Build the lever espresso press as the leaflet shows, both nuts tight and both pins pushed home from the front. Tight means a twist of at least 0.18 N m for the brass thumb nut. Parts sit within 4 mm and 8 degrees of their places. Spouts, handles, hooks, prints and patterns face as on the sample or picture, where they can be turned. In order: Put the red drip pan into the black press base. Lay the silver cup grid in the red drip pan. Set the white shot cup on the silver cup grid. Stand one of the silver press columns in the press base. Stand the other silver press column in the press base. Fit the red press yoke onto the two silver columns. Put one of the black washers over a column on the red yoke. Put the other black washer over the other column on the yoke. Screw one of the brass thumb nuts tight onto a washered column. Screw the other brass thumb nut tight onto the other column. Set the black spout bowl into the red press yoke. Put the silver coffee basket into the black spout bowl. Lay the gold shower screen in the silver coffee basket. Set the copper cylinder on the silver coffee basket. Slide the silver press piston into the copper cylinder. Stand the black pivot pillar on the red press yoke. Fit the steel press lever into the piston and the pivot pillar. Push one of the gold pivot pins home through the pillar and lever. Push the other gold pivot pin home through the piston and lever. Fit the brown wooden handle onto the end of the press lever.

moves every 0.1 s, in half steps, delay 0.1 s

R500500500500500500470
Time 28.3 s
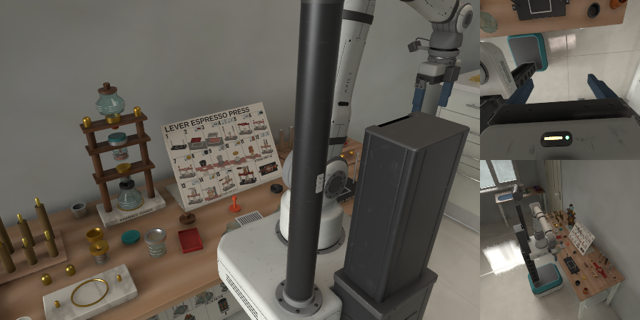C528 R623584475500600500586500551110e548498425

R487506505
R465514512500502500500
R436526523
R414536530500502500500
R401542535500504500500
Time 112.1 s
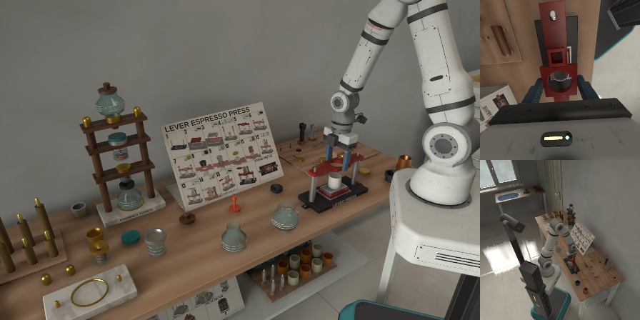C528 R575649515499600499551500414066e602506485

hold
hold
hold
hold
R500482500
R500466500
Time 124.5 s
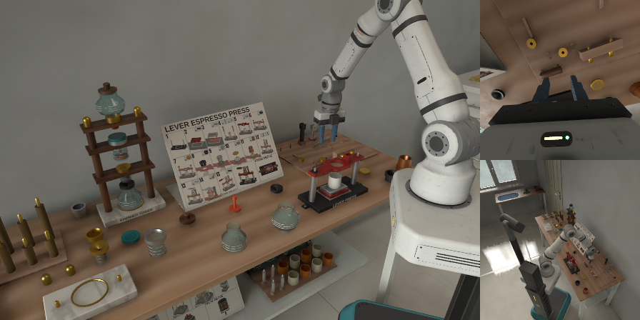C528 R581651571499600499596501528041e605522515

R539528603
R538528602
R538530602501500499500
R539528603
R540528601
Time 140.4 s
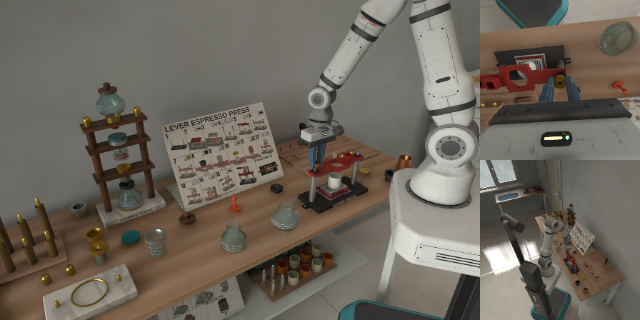C528 R553641502499600500414499449023e597504474

R500514500
R500514500
R500510500
R500506500
hold
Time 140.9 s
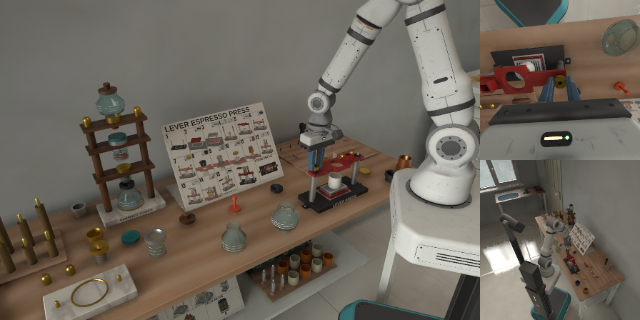C528 R553643502499600500414499449023e595505475

hold
R500506500500548500500
R500506500500596500500
R500506500500622500500
R500506500500624500500
R500506500500624500500
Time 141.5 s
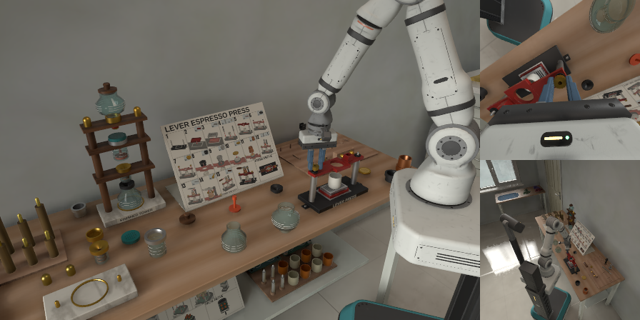C528 R553643502499600500400499499023e595505475

R500506500500624500500
R500506500500624500500
R500506500500624500500
R500506500500624500500
R500506500500624500500
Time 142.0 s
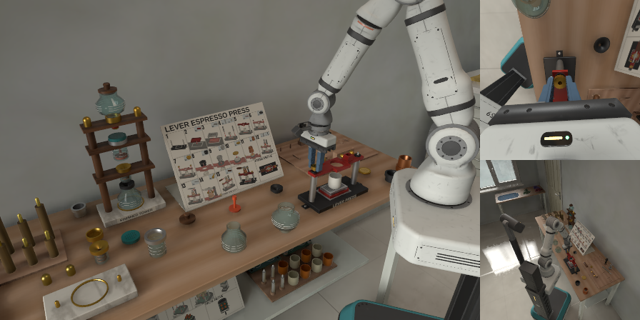C528 R553643502500600501463499593023e595505475

R500506500499624501500
R500506500499624501500
R500506500500624500500
R500506500500624500500
R500506500500624500500
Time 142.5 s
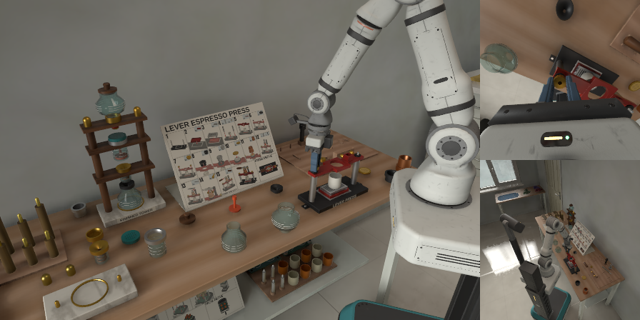C528 R553643502500600500565500576023e595505475

R500506500500624500500
R500506500500624500500
R500506500499624501500
R500506500499624501500
R500506500500624500500
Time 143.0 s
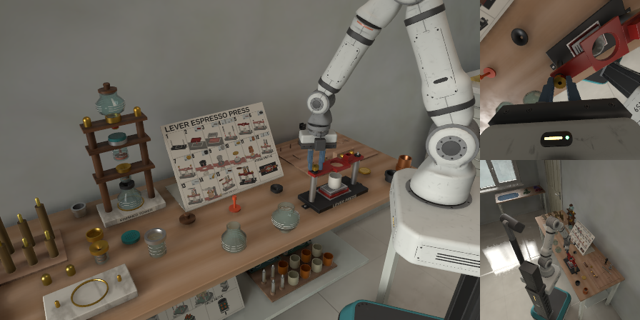C528 R553643502500600500599500489023e595505475

R500506500500624500500
R500506500500624500500
R500506500500624500500
R500506500500624500500
R500504500500624500500
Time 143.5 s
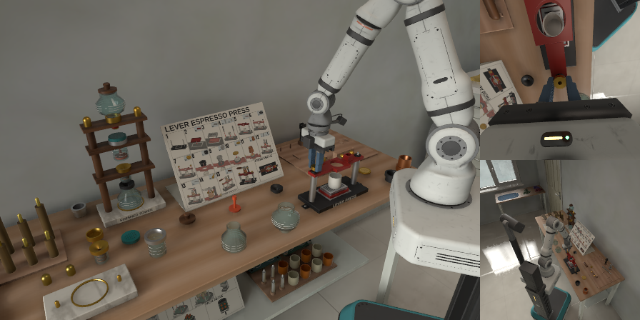C528 R553643502500600500527500404023e595506475

R500504500500616500500
R500504500500576500500
R500504500500532500500
hold
hold
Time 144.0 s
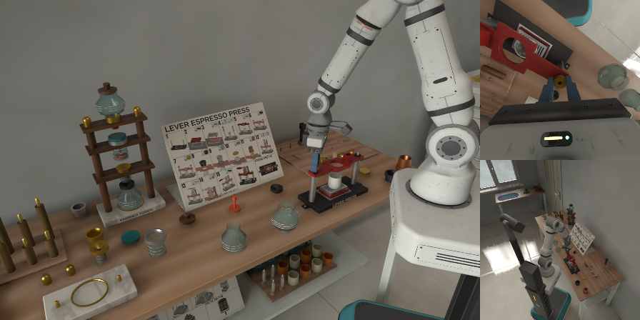C528 R553643502500600500462500408023e595506475

R500504500500500500510
R500504500500500500509
hold
hold
R501502499500494500500
R501500499500454500500
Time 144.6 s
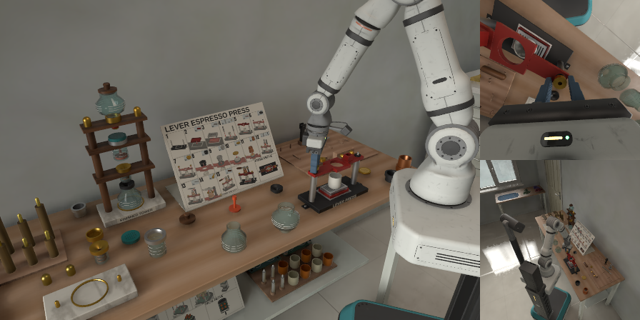C528 R553644502500600500462500408032e595506476

R500500500500410500500
R500498500500386500500
R500500500500380500500
R500500500500380500500
R500500500500380500500
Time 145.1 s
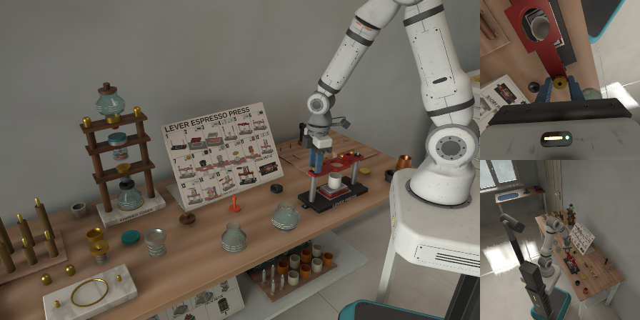C528 R553644502500600500543500410032e594506476

R500500500500380500500
R500500500500380500500
R500500500499380499500
R500500500499380499500
R501500501500380500500
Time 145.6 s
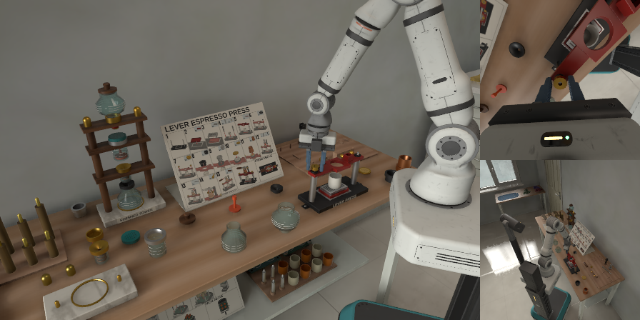C528 R553644502500600500600500494032e594506476

R501500501500380500500
R500498500500380500500
R500500500500380500500
R500500500500380500500
R501500499500382500500
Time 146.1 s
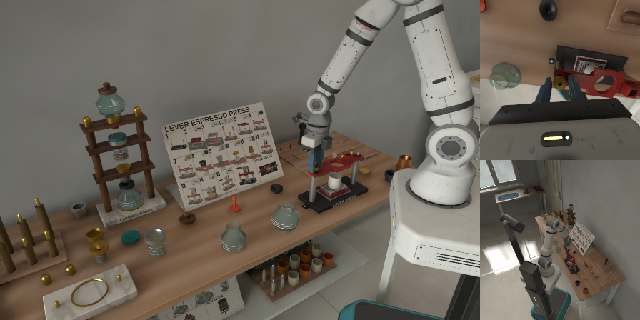C528 R553644502500600500554500584032e594506476

R500500500500382500500
R500500500500380500500
R500500500500380500500
R500500500500380500500
R500500500500380500500
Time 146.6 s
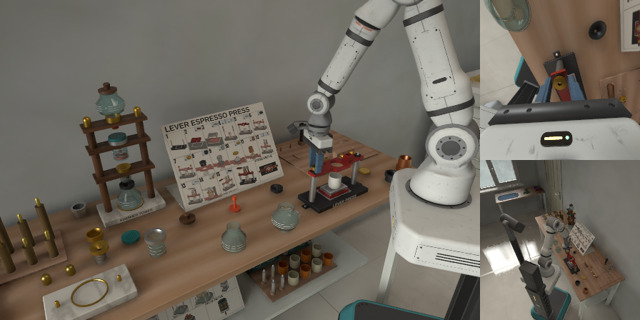C528 R553644502500600500454500589032e594506476

R500500500500380500500
R500498500500380500500
R500498500500380500500
R500500500500380500500
R500500500500380500500
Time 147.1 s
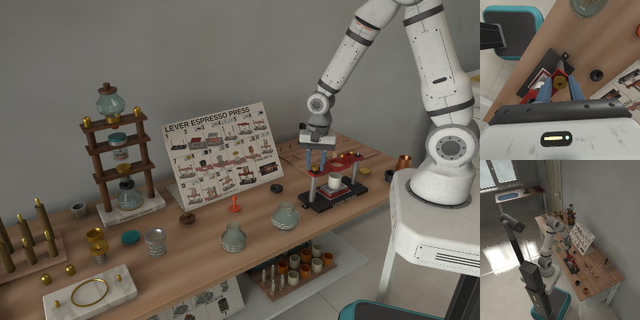C528 R553644502500600500401500513032e595506476

R500500500500380500500
R500500500500388500500
R500500500499428501500
R500500500499472501500
hold
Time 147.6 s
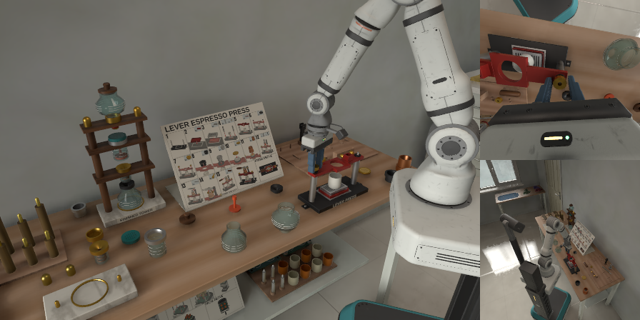C528 R553644502500600500431500428032e594506476

hold
R500500500500500500492
hold
hold
hold
R500498500500500500492
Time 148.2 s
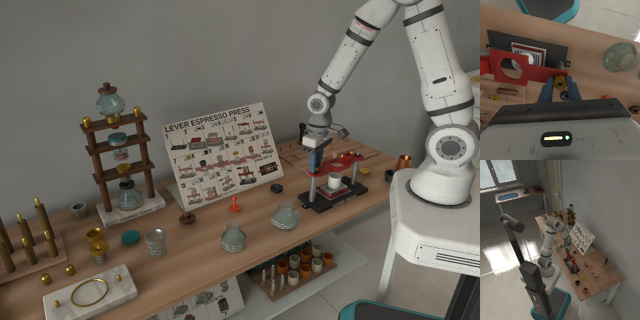C528 R553644502499600500432499426026e595506476

hold
hold
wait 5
R500498500500546500500
R500498500500594500500
R500498500500618500500
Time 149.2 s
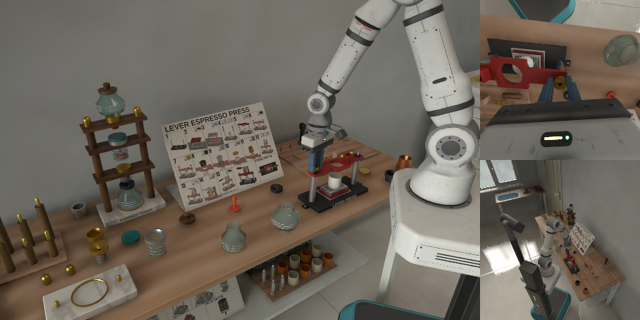C528 R553644502499600500419499442025e595506476

R500498500501620499500
R500498500500620500500
R500498500500620500500
R500498500500620500500
R500498500500620500500
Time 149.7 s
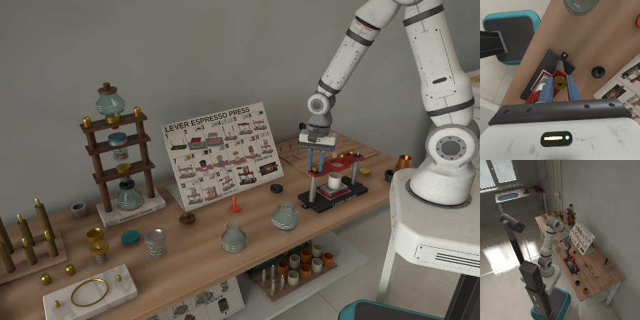C528 R553644502499600500414499552025e595506476

R500498500500620500500
R500498500500620500500
R500498500500620500500
R500498500500620500500
R500498500500620500500
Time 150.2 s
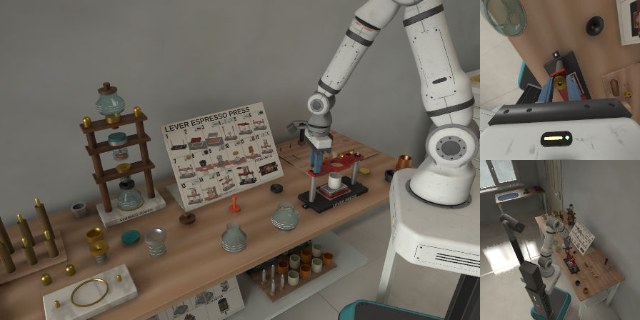C528 R553644502500600501504499600025e594506476

R500498500500620500500
R500498500500620500500
R500498500500620500500
R500498500500620500500
R500498500500620500500
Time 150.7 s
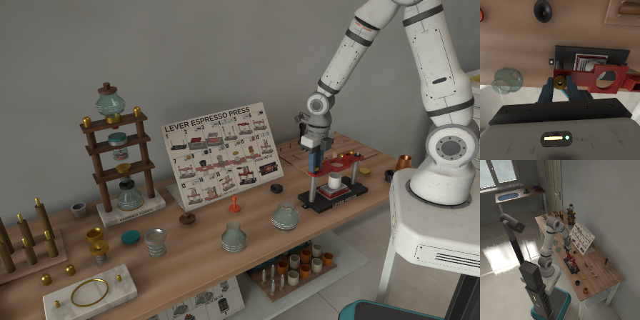C528 R553644502500600500589500546025e594506476

R500498500500620500500
R500498500500620500500
R500498500500620500500
R500498500500620500500
R500498500500620500500
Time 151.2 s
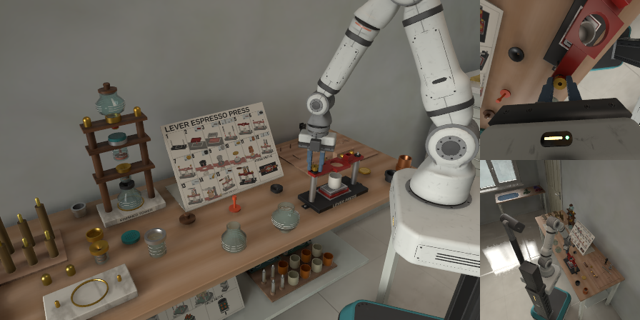C528 R553644502500600500589500454025e594506476

R500498500500620500500
R500498500500620500500
R500498500500620500500
R500498500500620500500
R500498500500614500500
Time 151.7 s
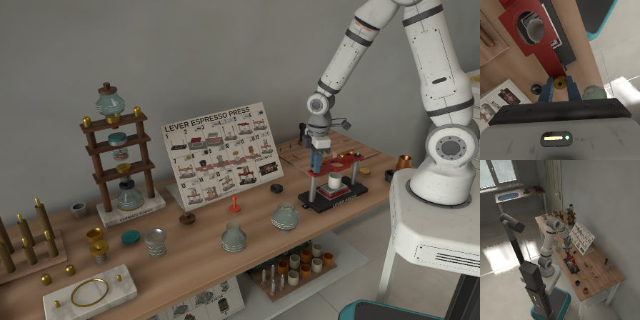C528 R553644502500600500503500400025e594506476

R500498500500574500500
R500498500500530500500
hold
hold
R500498500500500500510
R500498500500500500507
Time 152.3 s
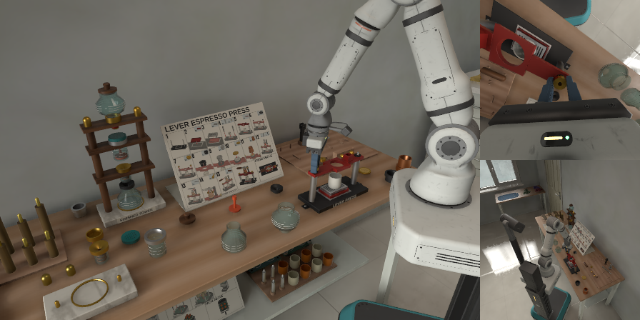C528 R553644502499600500460499408025e594506476

hold
hold
R501500499500492500500
R501500499500452500500
R500500500500408500500
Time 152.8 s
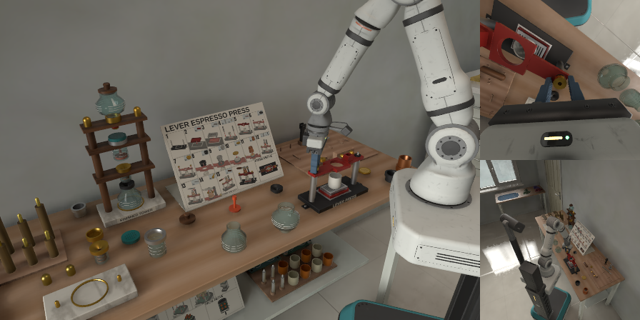C528 R553644502499600500472500404032e594506476

R500500500500386500500
R500500500500382500500
R501500499500380500500
R500500500500380500500
R500500500500380500500
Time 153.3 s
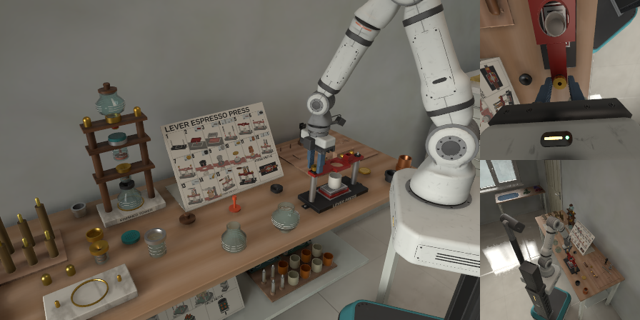C528 R553644501500600500560500420032e594506476

R500498500500380500500
R500498500500380500500
R500500500500380500500
R500500500500380500500
R500500500500380500500
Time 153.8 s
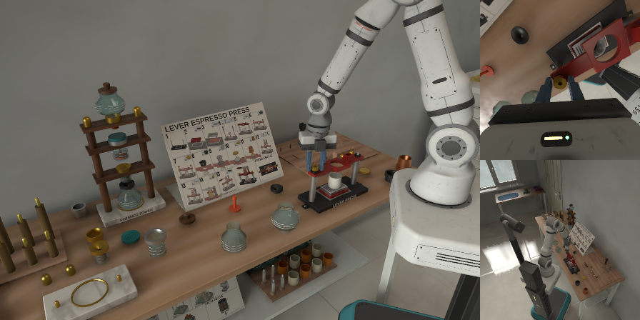C528 R553644502500600500599500514032e594506476

R500500500500380500500
R500500500500380500500
R500500500500380500500
R500498500500380500500
R501500501500382500500
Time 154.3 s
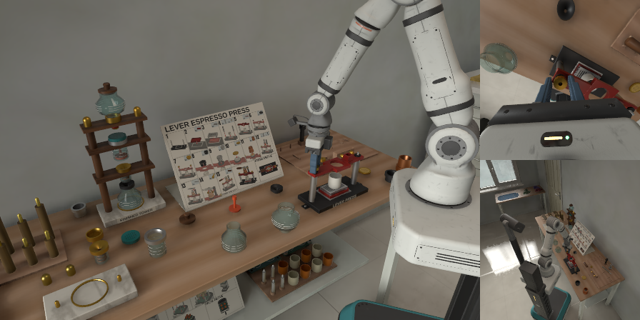C528 R553644502499600500526500597032e594506476

R500500500500382500500
R500500500500380500500
R500498500500380500500
R500498500500380500500
R500500500500380500500
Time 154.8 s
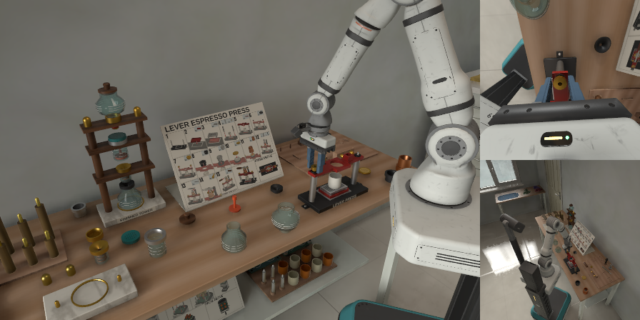C528 R553644502500600500429500570032e594506476

R500500500501380501500
R500500500501380501500
R501500499500380500500
R500500500500380500500
R500500500500380500500
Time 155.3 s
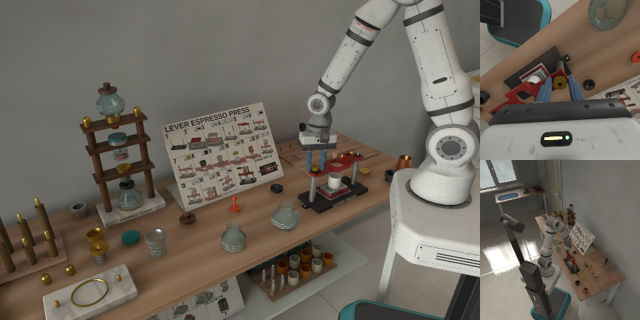C528 R553644502499600500404499472032e594506476

R500500500500388500500
R500500500500428500500
R500500500500470500500
hold
hold
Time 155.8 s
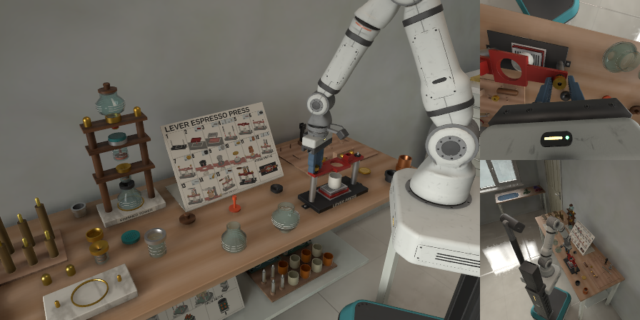C528 R553644502500600500432500426032e594506476

R500498500500502500492
hold
hold
R500500500500500500492
hold
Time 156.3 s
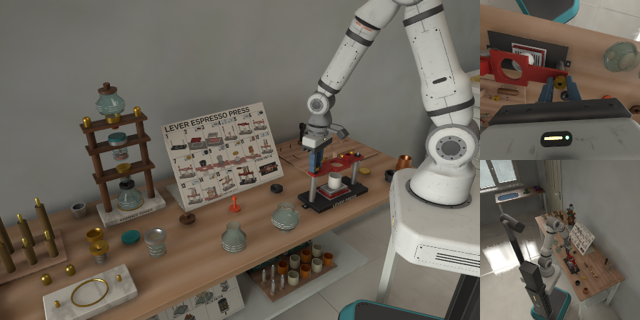C528 R553644502500600500432500427024e594506476

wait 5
R500502500
hold
hold
R500502500500546500500
R500502500500594500500
R500502500500618500500
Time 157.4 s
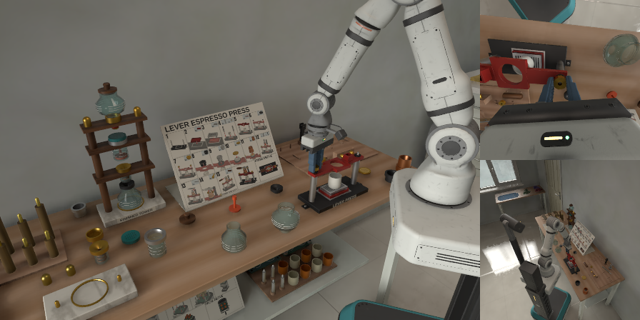C528 R553644502499600500418500442023e594506476

R500502500500620500500
R500502500500622500500
R500502500500622500500
R500502500500620500500
R500502500500620500500
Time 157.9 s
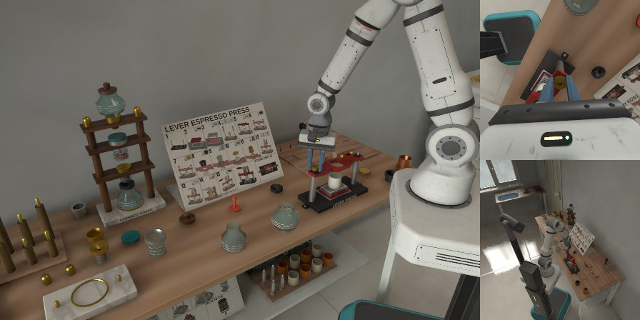C528 R553644502499600500414499552023e594506476

R500502500500620500500
R500502500500622500500
R500502500500622500500
R500502500500620500500
R500502500500620500500
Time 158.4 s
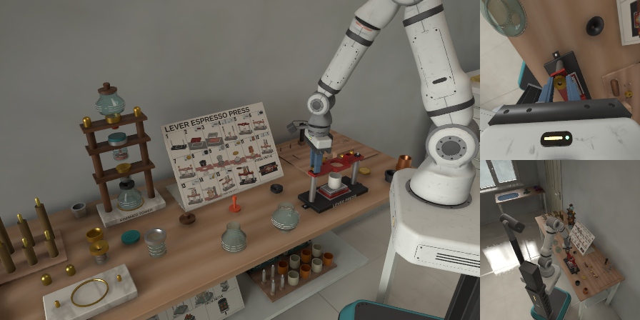C528 R553644502500600500503500600023e594506476

R500502500500620500500
R500502500500622500500
R500502500500622500500
R500502500500620500500
R500502500500620500500
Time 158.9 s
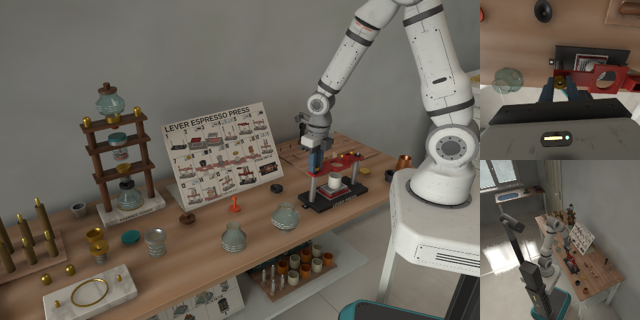C528 R553644502500600500583500555023e594506476

R500502500500620500500
R500502500500622500500
R500502500500622500500
R500502500500620500500
R500502500500620500500
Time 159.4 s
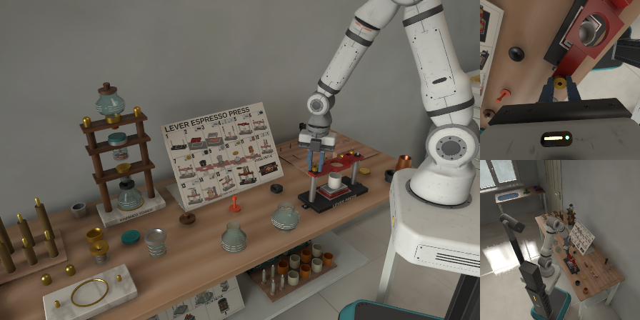C528 R553644502500600500584500445023e594506476

R500502500500620500500
R500502500500622500500
R500502500500622500500
R500502500500620500500
R500502500500612500500
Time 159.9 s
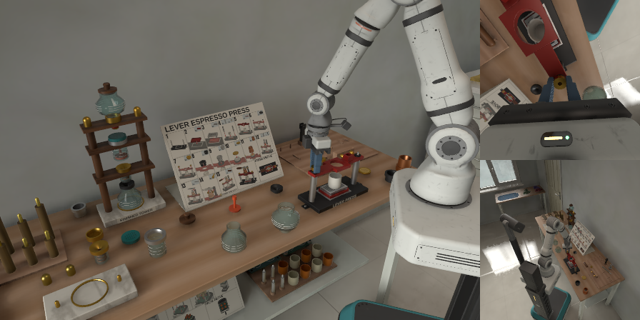C528 R553644502500600500494500400023e594506476

R500502500500574500500
R500502500500532500500
hold
hold
R500502500500500500510
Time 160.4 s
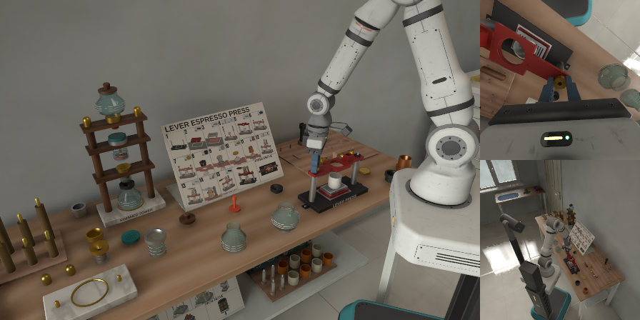C528 R553644502500600500461500408023e594506476

R500502500500500500509
hold
hold
R500500500500492500500
R500500500500452500500
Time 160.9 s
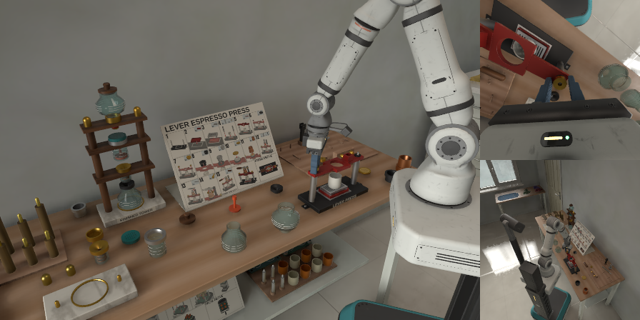C528 R553645502500600500462500408032e594506476

R500500500500410500500
R500500500500386500500
R501500499499382501500
R500500500499380501500
R500498500500380500500
